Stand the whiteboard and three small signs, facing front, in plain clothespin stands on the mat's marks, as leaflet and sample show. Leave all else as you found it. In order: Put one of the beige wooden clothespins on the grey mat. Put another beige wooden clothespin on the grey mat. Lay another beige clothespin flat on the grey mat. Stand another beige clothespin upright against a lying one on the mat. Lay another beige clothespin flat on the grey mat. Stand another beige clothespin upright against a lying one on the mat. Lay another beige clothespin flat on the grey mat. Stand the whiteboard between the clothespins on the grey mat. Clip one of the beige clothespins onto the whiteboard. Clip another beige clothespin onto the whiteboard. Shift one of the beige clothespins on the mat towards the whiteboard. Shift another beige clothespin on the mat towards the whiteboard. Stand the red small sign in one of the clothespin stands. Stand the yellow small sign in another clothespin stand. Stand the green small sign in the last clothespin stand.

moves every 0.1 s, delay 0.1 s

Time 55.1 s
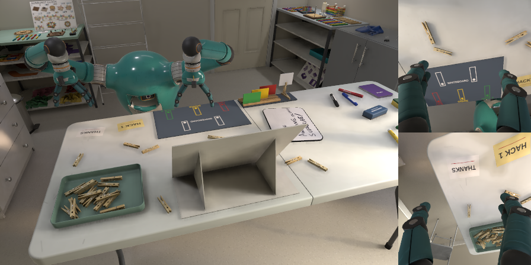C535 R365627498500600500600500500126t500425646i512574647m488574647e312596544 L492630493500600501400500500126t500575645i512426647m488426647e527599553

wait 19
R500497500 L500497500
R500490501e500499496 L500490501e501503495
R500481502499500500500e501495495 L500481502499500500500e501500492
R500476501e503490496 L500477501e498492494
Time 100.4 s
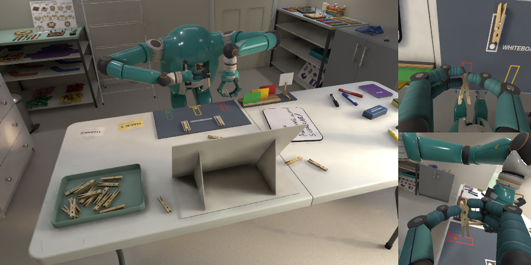C535 R516630574597500524522466409008t500487629i512512630m488512630e386617568 L534656552500600500403500476003t500512629i512492629m488490630e593598598

R538526512 L496527499
R520546505 L496525499
R507552501 L497523500
R502546501 L498520500e500506499
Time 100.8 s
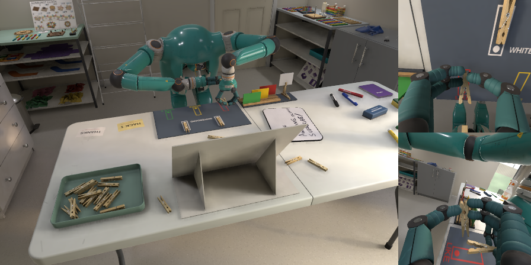C535 R527643577597500524522466409008t500487629i512512630m488512630e396629564 L532666552500600500403500477003t500512629i512492629m488491630e592603597

R501535501 L499515500
R500523500 L500509500
R499511500 L500505500
hold
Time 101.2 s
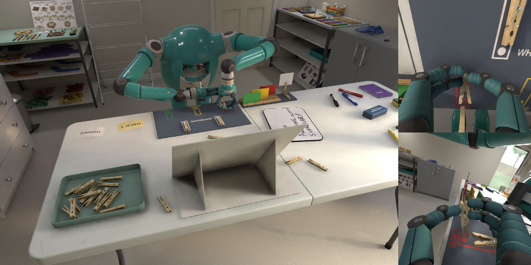C535 R527656578597500523522466409008t500487629i512512630m488512630e397641565 L532672552500600500403500477003t500512629i512492629m488491630e592605596

R500500500
hold
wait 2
R500502499499501500500 L501502501
R501503499 L501504502500501500500
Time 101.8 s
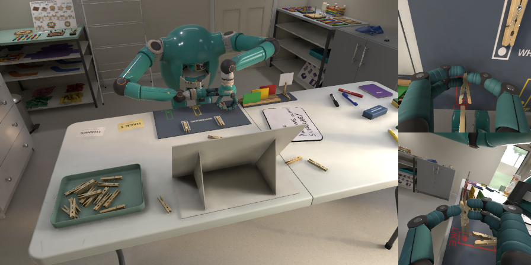C535 R527657577597500523522465409008t500487629i512512630m488512630e397641566 L532672552500600500403500477003t500512629i512492629m488491630e592605596

R501504500499500500500 L501504502t500489493i500508496m500512493
R501504499498500499500 L501504502500501500500
R500504499 L501505503500502500500
R500504500498501500500 L501505503
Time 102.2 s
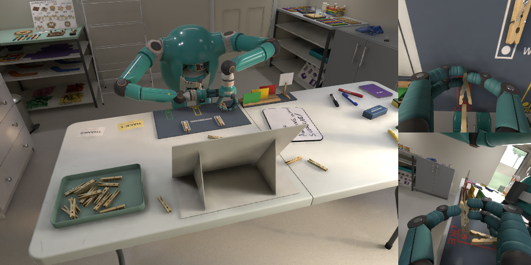C535 R528659577597500523521463409008t500487629i512512630m488512630e397642566 L533674553500600500402500479003t500512629i512492630m488491630e592606596

R501504500
R501505500
R500505500
R500500500
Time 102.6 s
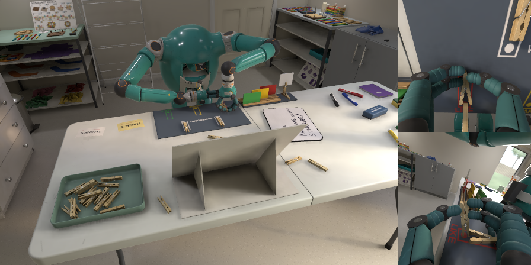C535 R528660578598500522520462410008t500487629i512512630m488512630e397644566 L533675553500600500402500480003t500512629i512492630m488491630e593607597

hold
R500500499
hold
hold
hold
